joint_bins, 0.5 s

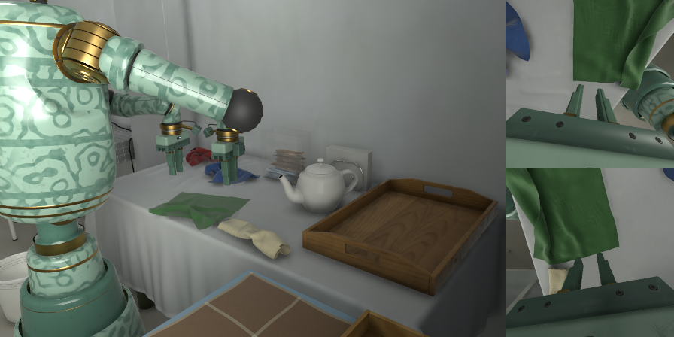R joints 62 44 -78 105 96 -102 -14, 432 -209 92, -1 0 -100, 97 24 -1, 27. L joints 62 11 -82 97 95 -116 45, 382 -10 97, 0 0 -100, -97 -25 0, 24. Torso joints 346. Base. Camera -338 -1048 495, 68 66 -31, 68 -73 -5

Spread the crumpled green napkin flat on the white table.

120 99 131 73 112 147 72 55 113 122 131 94 98 155 113 56 128 128 128 128
